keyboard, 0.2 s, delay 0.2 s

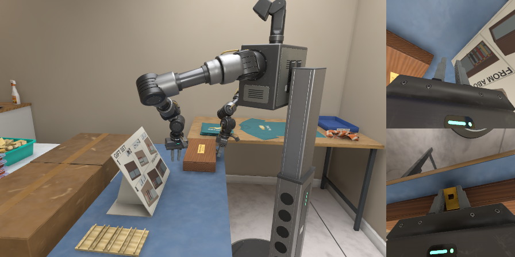R 173 589 1495, -23 97 2, -9 0 -100, 29. L -86 508 1217, -6 97 22, -95 0 -30, 21. Base. Camera 622, 0 27 96, 100 -1 0

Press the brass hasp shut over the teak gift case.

R> d3 r1 z11
